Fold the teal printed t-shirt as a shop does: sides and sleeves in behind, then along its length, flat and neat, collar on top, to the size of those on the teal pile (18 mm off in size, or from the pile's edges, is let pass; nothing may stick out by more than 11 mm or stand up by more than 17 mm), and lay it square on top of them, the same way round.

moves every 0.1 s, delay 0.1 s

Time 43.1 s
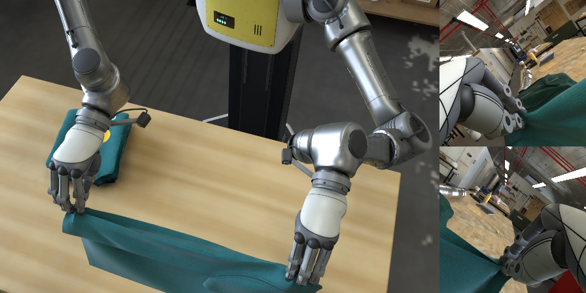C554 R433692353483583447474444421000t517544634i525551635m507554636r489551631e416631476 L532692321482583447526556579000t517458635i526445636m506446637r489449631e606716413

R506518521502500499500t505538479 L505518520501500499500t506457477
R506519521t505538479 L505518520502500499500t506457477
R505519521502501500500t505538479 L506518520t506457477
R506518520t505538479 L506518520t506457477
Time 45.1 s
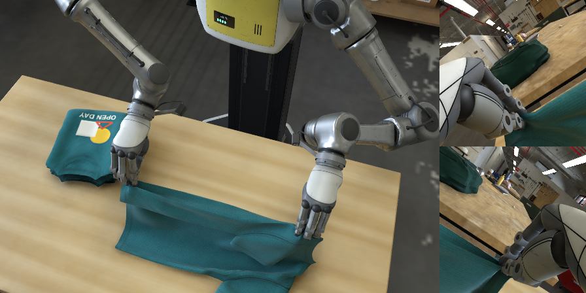C554 R447734395486588455472453416000t517544634i525551635m507554636r489551631e407644476 L545734362485588455527547584000t517458635i526445636m506446637r489449631e630741446

R506519520502500499500t505538479 L505519519502500499500t506457477
R506519520502500499500t505538479 L505519519t506457477
R506518519t505538479 L505518520502500499500t506457477
R506519520502500500500t505538479 L506518519502500499500t506457477
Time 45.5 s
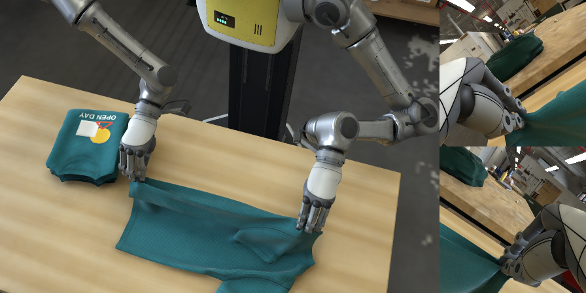C554 R449743403486590458472456415000t517544634i525551635m507554636r489551631e407649473 L548743370486589457528545585000t517457635i526445636m506446637r489449631e633746455

R506519520502500499500t505538479 L506519519502500499500t506457477e508505519
R506519519502500499500t505538479 L506519519502500499500t506457477
R506519520502500499500t505538479 L506518519502500499500t506457477
R505519520502500500500t505538479 L506518519502500500500t506457477
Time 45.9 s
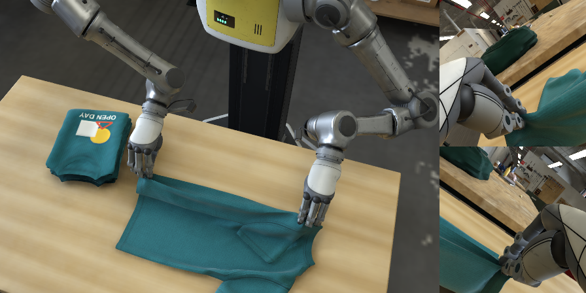C554 R452751411487591460472458414000t517544634i525551635m507554636r489551631e407656471 L551752378487591460528542586000t517457635i526445636m506446637r489449631e636748464

R505519520502500500500t505538479 L505519520502500500500t506457477
R506519519502500499500t505538479 L505519519502500499500t506457477
R506519518502500499500t505538479 L506519518502500499500t506457477
R505519518502500499500t505538479 L506520519503500499500t506457477
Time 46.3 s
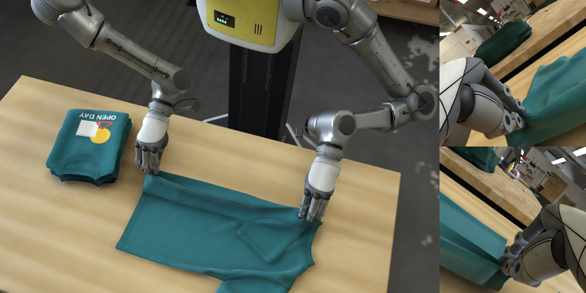C554 R455760419488592463471461412000t517544634i525551635m507554636r489551631e408663469 L553760386487592462528540587000t517457635i526445636m506446637r489449631e638751474

R506518520502500499500t505538479e504516494 L506519520t506457477
R506517521502500500500t505538479 L506516520502500499500t506457477
R506514521502500500500t505538479 L506513520502500499500t506457477
R506511519t505538479 L505510519t506457477e506498517
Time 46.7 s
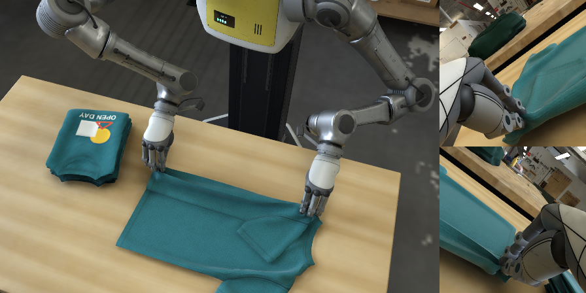C554 R457768427489593466471464411000t517544634i525551635m507554636r489551631e409670466 L556768395488593466529536589000t517457635i526445636m506446637r489449631e639752485

R505508517501500499500t505538479 L505508518501500500500t506457477e506497515
R505505515t505538479 L505506516t506457477e505498514
R504504514501500500500t505538479 L504503513501500500500t506457477e503499512
R503503512t505538479 L503502511t506457477
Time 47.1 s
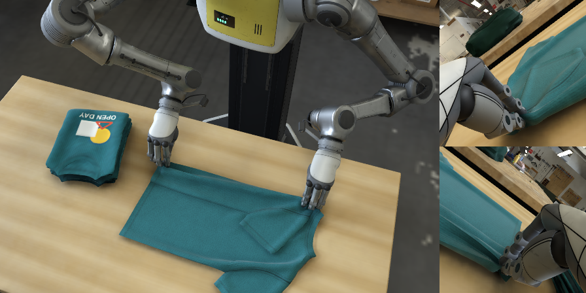C554 R460771434490594467471465411000t517544634i526552635m507554636r489551631e410674465 L558772402489594467529535589000t517457635i526445636m506446637r489449631e642751492

R502502509t505538479 L502502508t506457477
R501501506t505538479 L501501506t506457477
Rt505538479 Lt506457477
Rt505538479 Lt506457477
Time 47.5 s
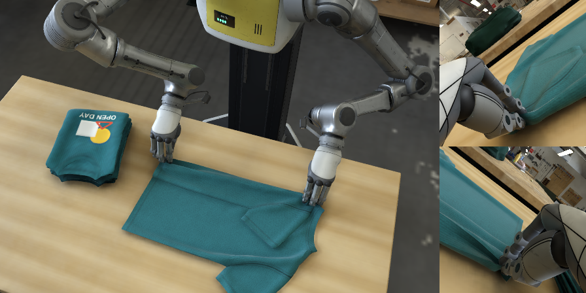C554 R461772437489594467471466411000t517544634i526552635m507554636r489551631e411676465 L559773404489594467529535589000t517457635i526445636m506446637r489449631e642751494

Rt505538479 Lt506457477
Rt505538479 Lt506457477
Rt505538479 Lt506457477 B498500500
Rt505538479 Lt506457477 B488498500
Rt505538479 Lt506457477 B473496500
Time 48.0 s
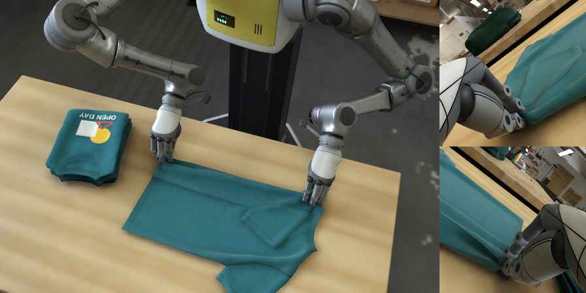C554 R461773438490594468471466410000t517544634i526552635m507554636r489551631e411676467 L559773405489594468529534589000t517457635i526445636m506446637r489449631e643751496

Rt505538479 Lt506457477 B462495500
Rt505538479 Lt506457477 B462495501
Rt505538479 Lt506457477 B471496501
Rt505538479 Lt506457477 B486498500
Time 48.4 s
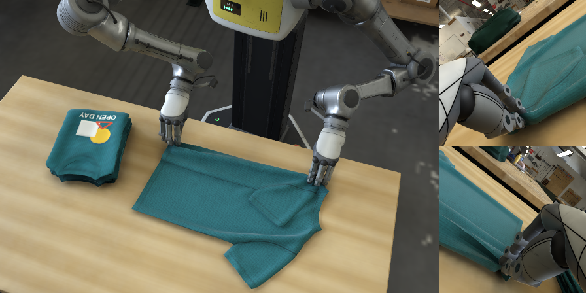C554 R467771455489594467471465411000t517544634i526551635m507553636r489551631e416676481 L565772422488594467529535589000t517457635i526445636m506446637r489449631e647751511

Rt505538479 Lt506457477
R498502497t505538479 L498502497501500499500t506457477
Rt505538479 Lt506457477
Rt505538479 Lt506457477
